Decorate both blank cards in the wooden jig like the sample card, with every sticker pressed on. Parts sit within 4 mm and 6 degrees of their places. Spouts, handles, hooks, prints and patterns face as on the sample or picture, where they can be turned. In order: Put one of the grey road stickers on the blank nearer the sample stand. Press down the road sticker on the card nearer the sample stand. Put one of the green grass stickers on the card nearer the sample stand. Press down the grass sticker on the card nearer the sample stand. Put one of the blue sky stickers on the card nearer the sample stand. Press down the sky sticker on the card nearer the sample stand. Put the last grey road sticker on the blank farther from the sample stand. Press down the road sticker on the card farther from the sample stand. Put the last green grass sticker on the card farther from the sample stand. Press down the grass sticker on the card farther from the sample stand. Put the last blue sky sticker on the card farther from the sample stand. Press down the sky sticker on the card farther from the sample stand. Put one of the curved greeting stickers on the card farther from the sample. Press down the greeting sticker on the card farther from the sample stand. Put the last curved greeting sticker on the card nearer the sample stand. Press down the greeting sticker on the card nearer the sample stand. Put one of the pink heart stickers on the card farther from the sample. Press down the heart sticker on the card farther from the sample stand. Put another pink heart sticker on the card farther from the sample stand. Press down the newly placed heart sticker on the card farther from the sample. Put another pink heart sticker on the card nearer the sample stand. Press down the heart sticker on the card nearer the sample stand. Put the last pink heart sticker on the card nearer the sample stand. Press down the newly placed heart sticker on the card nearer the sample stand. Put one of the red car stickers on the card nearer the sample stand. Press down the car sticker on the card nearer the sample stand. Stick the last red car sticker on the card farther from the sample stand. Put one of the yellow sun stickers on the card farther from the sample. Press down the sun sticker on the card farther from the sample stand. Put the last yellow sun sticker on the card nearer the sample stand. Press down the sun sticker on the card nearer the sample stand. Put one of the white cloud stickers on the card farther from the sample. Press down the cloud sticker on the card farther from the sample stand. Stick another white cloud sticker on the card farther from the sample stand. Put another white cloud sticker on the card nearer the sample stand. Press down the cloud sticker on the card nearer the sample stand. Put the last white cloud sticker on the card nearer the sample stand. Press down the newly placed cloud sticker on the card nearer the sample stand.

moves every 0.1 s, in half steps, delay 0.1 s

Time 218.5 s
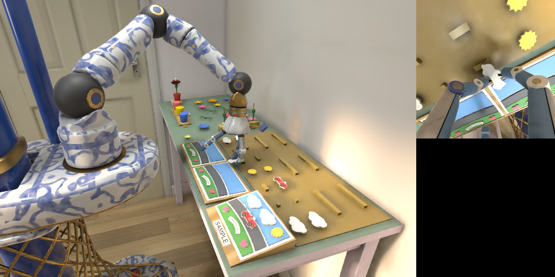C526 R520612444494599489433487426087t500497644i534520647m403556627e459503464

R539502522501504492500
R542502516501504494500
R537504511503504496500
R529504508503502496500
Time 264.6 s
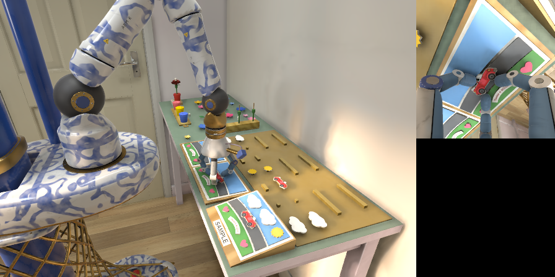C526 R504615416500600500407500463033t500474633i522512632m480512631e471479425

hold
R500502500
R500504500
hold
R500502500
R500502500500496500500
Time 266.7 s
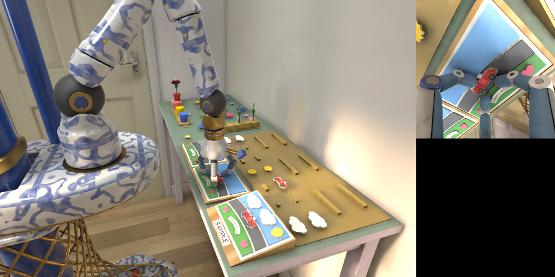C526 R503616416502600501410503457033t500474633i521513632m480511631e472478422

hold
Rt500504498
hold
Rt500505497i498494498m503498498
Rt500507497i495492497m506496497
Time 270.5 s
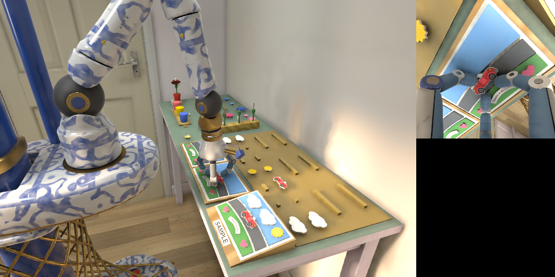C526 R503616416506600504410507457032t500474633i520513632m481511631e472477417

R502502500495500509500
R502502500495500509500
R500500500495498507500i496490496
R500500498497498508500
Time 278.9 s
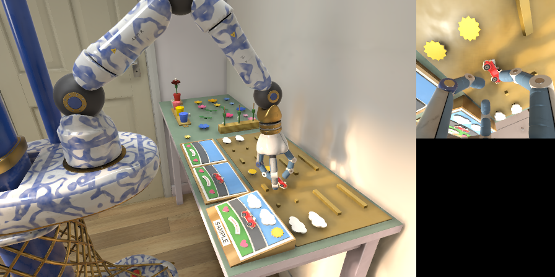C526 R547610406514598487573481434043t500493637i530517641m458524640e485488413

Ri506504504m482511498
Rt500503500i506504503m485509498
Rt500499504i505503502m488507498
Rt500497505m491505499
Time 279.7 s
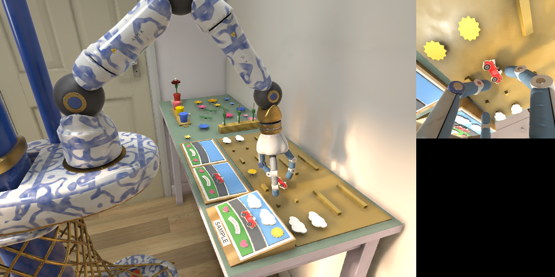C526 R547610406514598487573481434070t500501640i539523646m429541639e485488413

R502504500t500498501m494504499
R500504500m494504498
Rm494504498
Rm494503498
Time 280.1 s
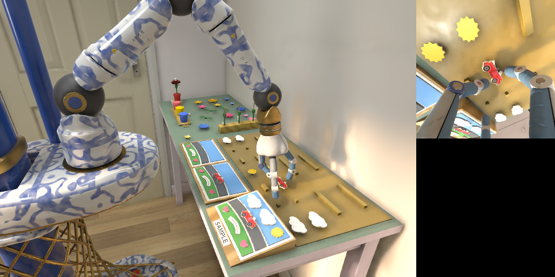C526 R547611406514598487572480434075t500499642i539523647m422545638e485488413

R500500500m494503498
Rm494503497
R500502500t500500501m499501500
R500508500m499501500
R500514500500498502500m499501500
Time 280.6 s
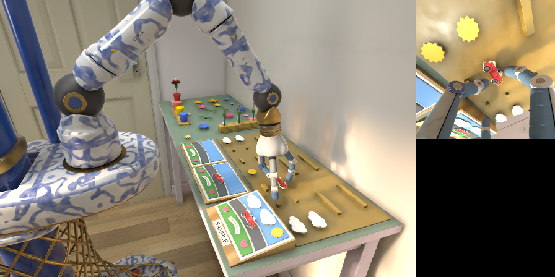C526 R547611406514598487572480434080t500499643i539523647m416549635e485488413

R502514500m498501499
R502510500m498501499
Rm498501499
Rm498501499
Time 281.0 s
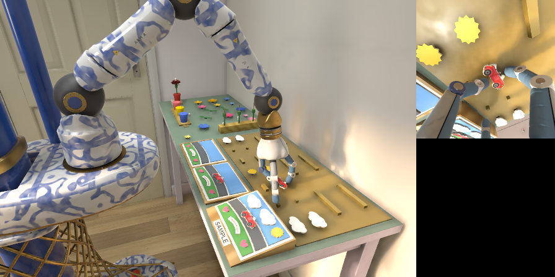C526 R547614406514598487573481434081t500499643i539523647m414550635e487490413

Rm498501499
Rm498501499
Ri497498500m498501499
Rm498501499
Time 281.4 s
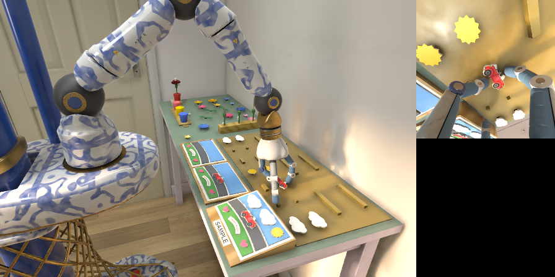C526 R547614406514598487573481434083t500499643i539523647m411552633e487490413

Rm498501498
Ri498498500m498501498
Ri498498500m498501498
Ri497498500m499500499
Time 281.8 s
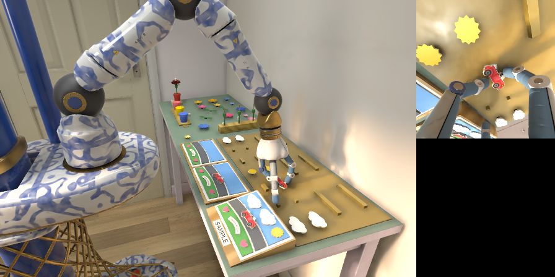C526 R547614406514598487573481434082t500499643i536521647m409553632e487490413

hold
Ri497499500
Ri496499499m499501499
hold
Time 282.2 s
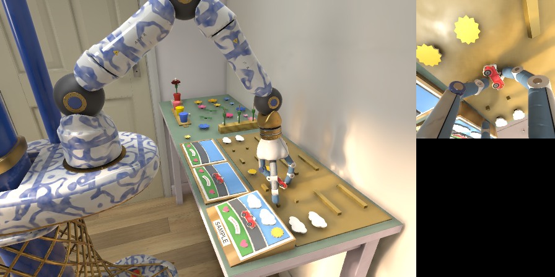C526 R547614406514598487573481434081t500499643i535520647m410552633e487490413

Rt500499500
Rt500498500i499499500
Rt500497501i500498501
Rt500499501i501499501
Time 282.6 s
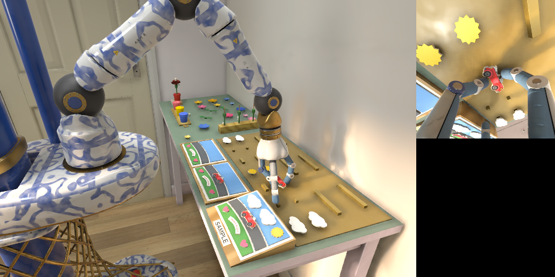C526 R547614406514598487573481434081t500497643i533520646m410552632e487490413

R500496498t500501500
R500492498i501501500
R500490500
hold
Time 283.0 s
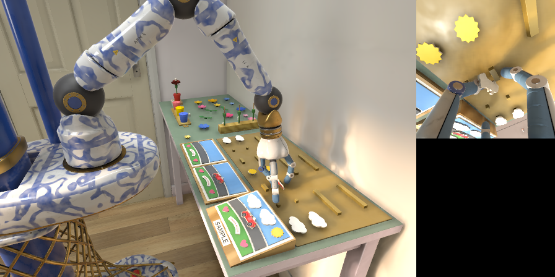C526 R547613406514598487573481434081t500498644i534519647m410552632e486490413

hold
hold
hold
R500492500
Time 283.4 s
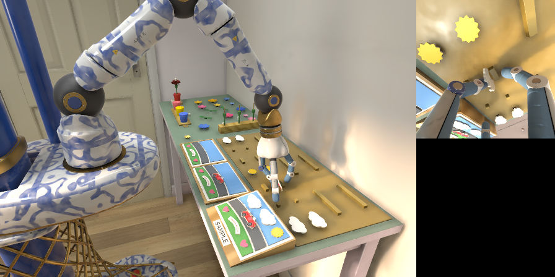C526 R547613406514598487573481434081t500498644i534519647m410552632e486489413

R500488498
R500490498502500498500
hold
hold
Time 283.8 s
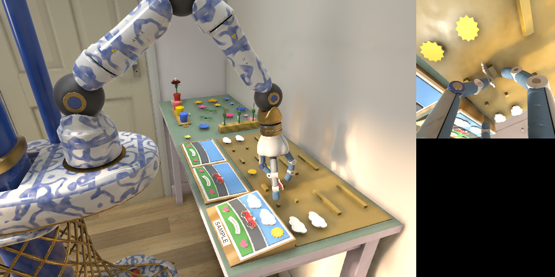C526 R547611406514598488573481434081t500498644i534520647m410552632e485488413

hold
hold
hold
hold
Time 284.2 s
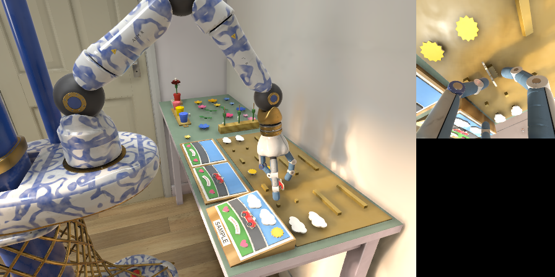C526 R547611406514598488573481434081t500498644i534520647m410552632e485488412

hold
hold
hold
hold
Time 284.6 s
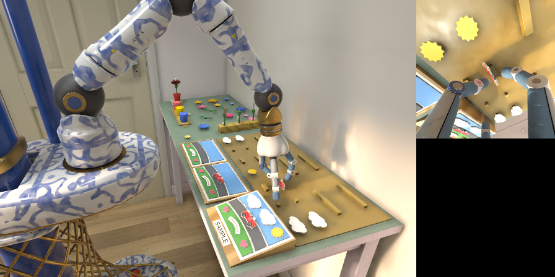C526 R547611405514598488573481434081t500498644i534520647m410552632e485488412

hold
hold
hold
hold
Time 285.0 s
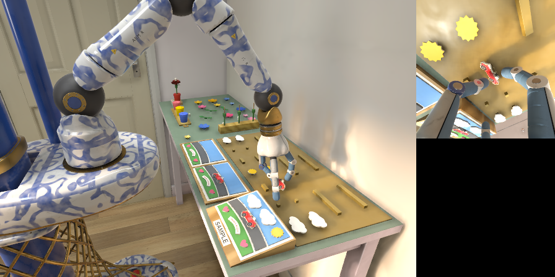C526 R547611405514598488573481434081t500498644i534520647m410552632e485488412

hold
hold
hold
hold
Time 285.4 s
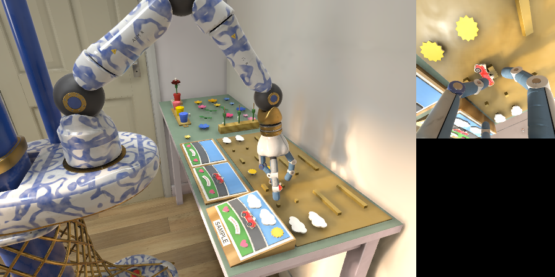C526 R547611405514598488573481434081t500498644i534520647m410552632e485488412

hold
hold
hold
hold
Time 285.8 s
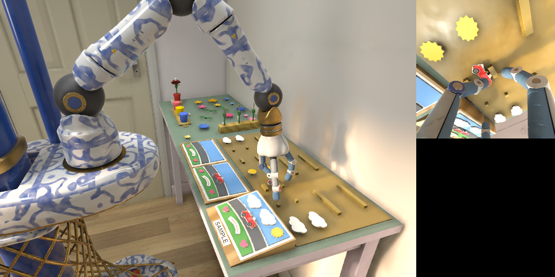C526 R547611405514598488573481434081t500498644i534520647m410552632e485488412

hold
R500490500t500501499m495503496
R500480500500500502500
R500474500507500509500t500501499m495503496
R500472498514500516500m496502497
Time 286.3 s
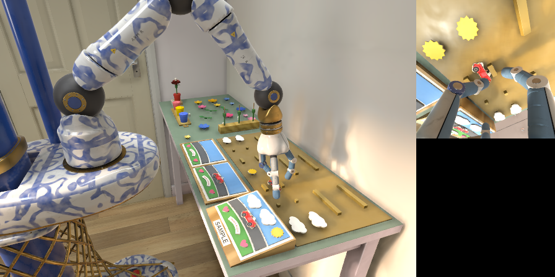C526 R547609405514598488573481434083t500499643i534520647m406554630e484487412

R500474498517500519500
R500476500518500517500
R500486502510500512500
hold
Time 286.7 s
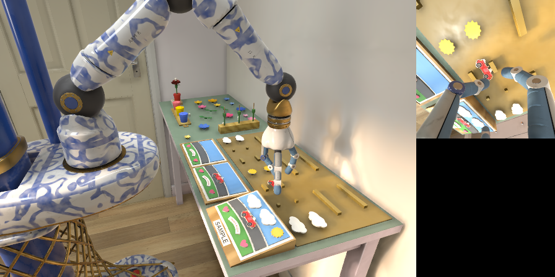C526 R547604406502600498574497433086t500499642i534520647m402556627e485487404

R500500500
hold
hold
hold
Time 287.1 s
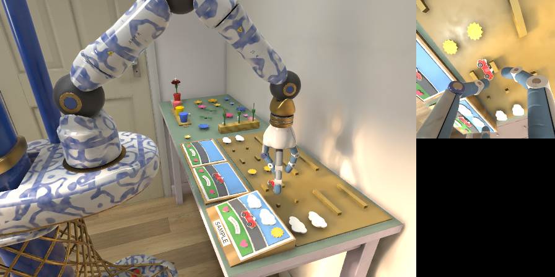C526 R547603406500600500574500433086t500499642i534520647m402556627e486487403

Rt500468507i517510500m546474520
Rt500439505i522513500m542476520
Rt500440503i524514500m529483513
Rt500457498i517510499m501499502
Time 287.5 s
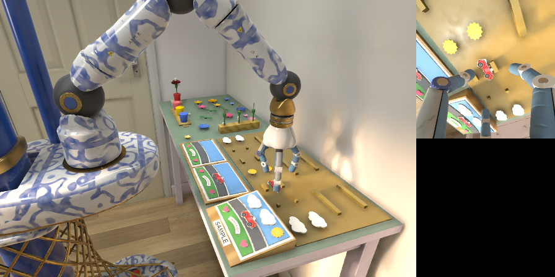C526 R547603406500600500574500433099t500457650i550529648m438536646e486487403

Rt500471497i517510499m490505500
Rt500485499m493504500
Rm494503500
Rt500497500i502501500
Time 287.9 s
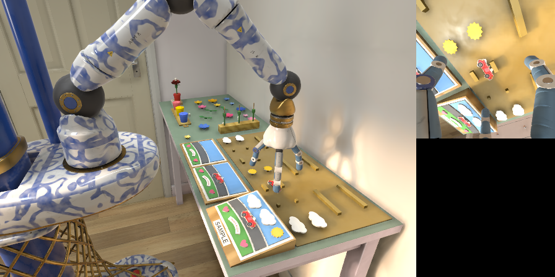C526 R547603406500600500574500433142t500420647i570540647m431539647e486487403

Rt500497499
hold
R500500500500504500500t500509500i495497500m505497500
R500500500500508500500t500513500i490494500m510495500
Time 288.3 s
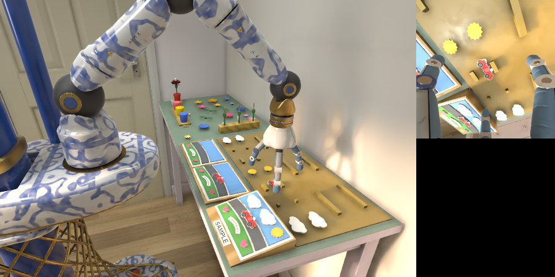C526 R547603406500600500574500433142t500418646i571541647m429541647e486487403

R500500500500514500500t500512500i490494500m510495500
R500498500500518500500t500508500i491495500m509495500
R500498500500524500500t500506500i491495500m509495500
R500500500500530500500i490494500m509495500
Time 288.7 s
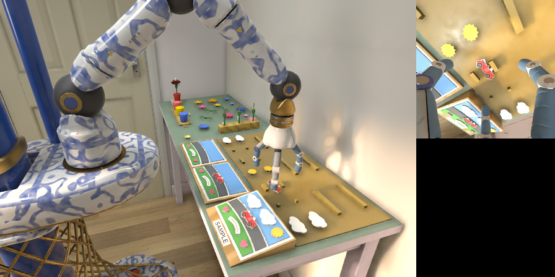C526 R547603406500600500566500425119t500433647i558534647m441534647e486487404

R498500500500536500500t500505500i491495500m509495500
R498500500500536500500t500506500i490494500m509495500
R500500502500536498500t500507500i490494500m509495500
R500500502500536498500t500508500i490494500m509494500
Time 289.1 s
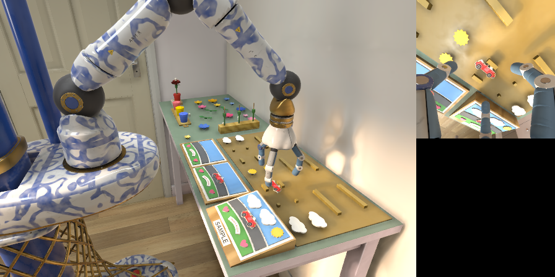C526 R547603406500600500545500411097t500440647i547527647m452528647e485487406

R500500500500536500500t500508500i490494496m510494499
R500500500500536500500t500508499i490494491m510494494
R500502500500536500500t500508500i490494488m511494490
R500502500500534500500t500509498i496498494m510494487
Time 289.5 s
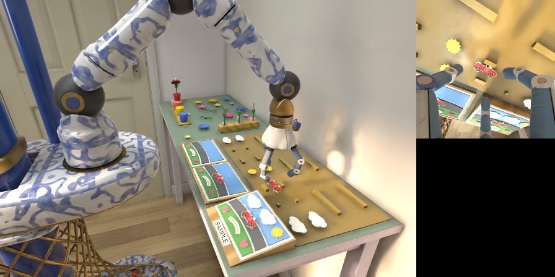C526 R547603406501600500520500402071t500450646i533519641m464520644e485487408

R500502500500534500500t500511493i496498494m504498494
R500502500500536500500t500512489m503498495
R498502500500536500500t500511489i499500499m500501500
R500502500500536500500t500511497i493496497m509495495
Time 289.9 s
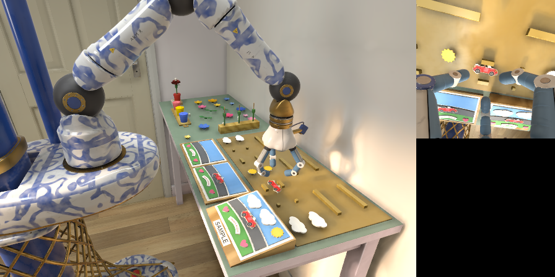C526 R547604406501600500495500400051t500464638i528516634m472516634e485488411

R500504500498536500500t500498502i499500499m501500499
R500504500500536500500t500499499i500500499
R500504500500534498500t500499497
R500504500500534498500
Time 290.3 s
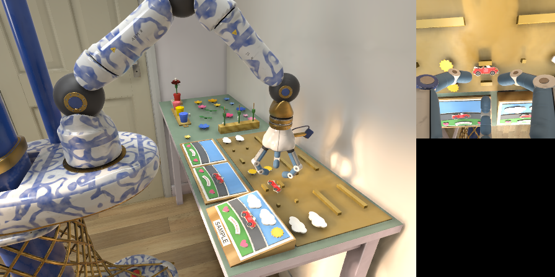C526 R547605406501600500469500405047t500467636i526516633m474515632e485489413

R500504500500536500500t500501498m499500500
R500506500500536500500
R500508500500536500500
R498508502498536500500
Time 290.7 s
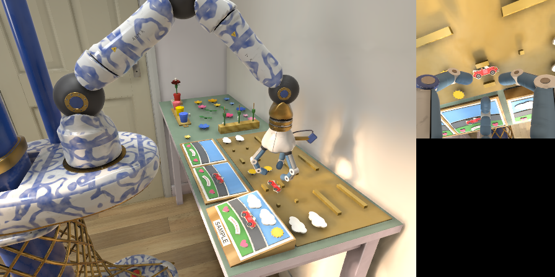C526 R547606406501600500445501416047t500468633i527516633m473516633e486490416

R498508500498536500500
R500508500500534500500
R500508500500536500500
R500510500500536500500
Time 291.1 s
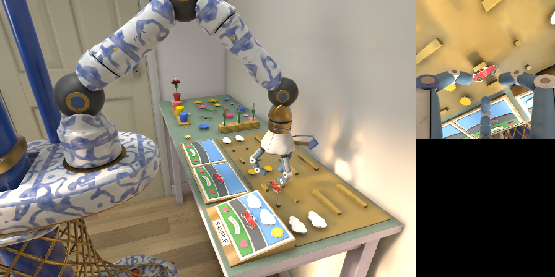C526 R547608406501600499426500433047t500468633i527516633m473516633e486491419

R500512500500536498500
R500512500500536498500
R500512500500532500500
R498510500500528500500
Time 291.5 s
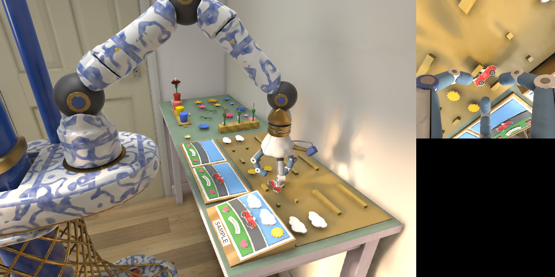C526 R547610406501600499411501455047t500468633i527516633m473516633e487493421

R500508500500522500500
R500506500500516500500
R500504500500510500500
hold
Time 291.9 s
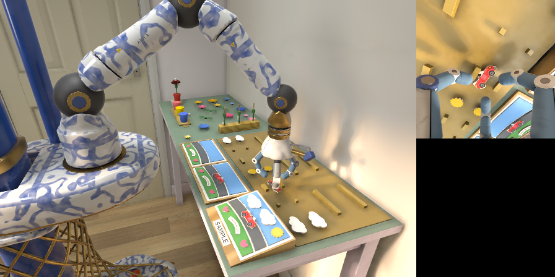C526 R547612406501600499405501468047t500468633i527516633m473516633e487495423

hold
R501498506495512495500e494498513
R503496510489526492500
R502496514485532492500
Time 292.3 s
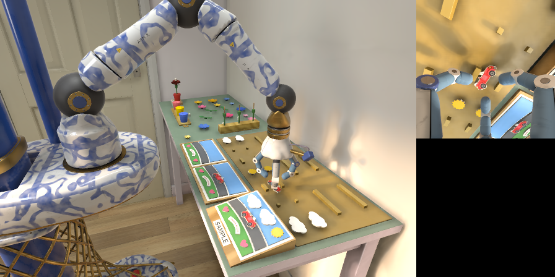C526 R547612407503600497403502475047t500468633i527516633m473516633e487495424

R502500512485532492500
R501508508487532490500
R497512504487530490500e485528560
R496516499489524492500e488532555
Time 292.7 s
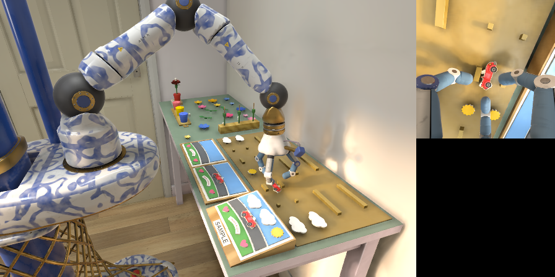C526 R547613409507599486400507498047t500468633i527516633m473516633e484497434

R498516502493516495500e492528539
R498510498496508497500
hold
hold
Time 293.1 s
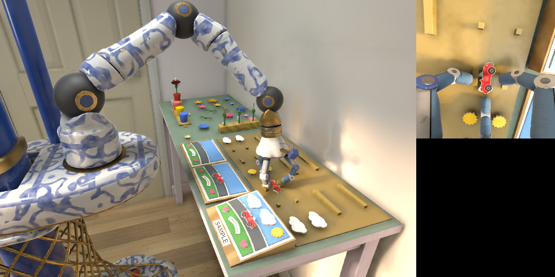C526 R547615408509598481401510508047t500468633i527516633m473516633e482503442

hold
R500502502
R502504502500498502500e501510506
R502504500e501514510
Re501512510
R501500496
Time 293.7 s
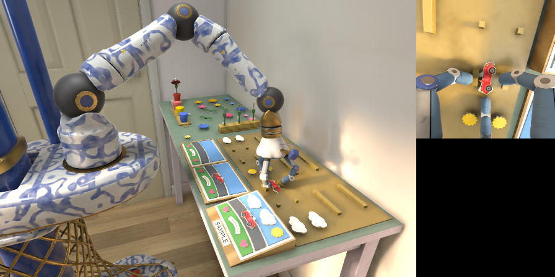C526 R547616409508598481401509507047t500468633i527516633m473516633e482504444

R501500494e501508506
R501500494e501510508
R503500494e501510508
R503500494e502506502
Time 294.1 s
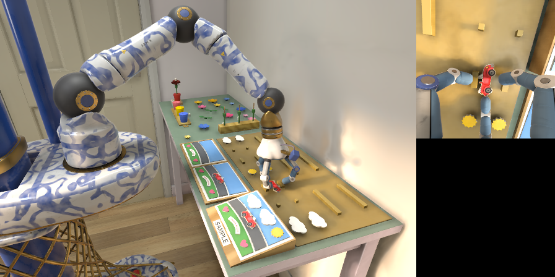C526 R547616408508598481401509507047t500468633i527516633m473516633e482506445

Re500502500
R501500496
hold
R500500498
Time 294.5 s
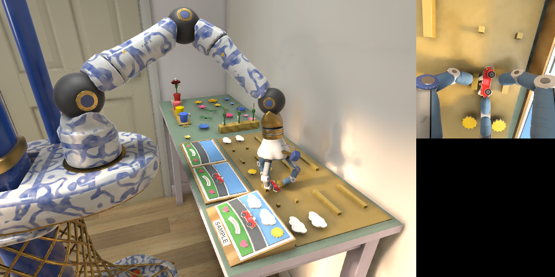C526 R547616407508598481401509507048t500468633i527516633m472516633e482506445

hold
Rm502500500
R500500498
R501500496m502499500
Rm503499500
R501500496
R501498496
hold
R501500496m505498499
hold
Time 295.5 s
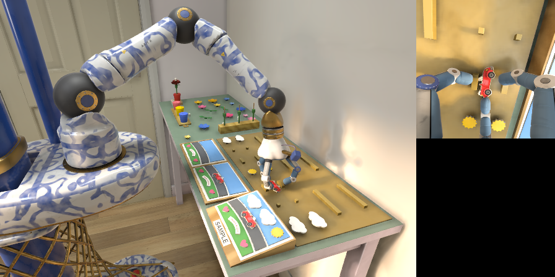C526 R547616407508598481401509507049t500468633i527516633m470517633e482506445

Rm506498498
hold
Rm507498498
R501500496
R501498494m508498498
Rm508497497
hold
Rm509497497
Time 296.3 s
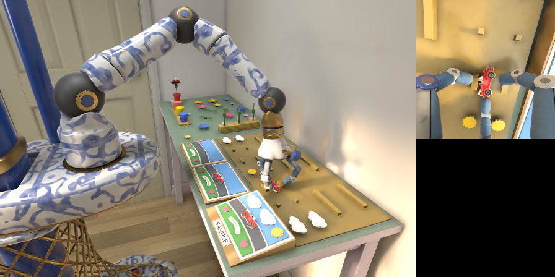C526 R547615407508598481401509507049t500468633i527516633m470517634e483506445

Rm509497496
Rm510496496
hold
hold
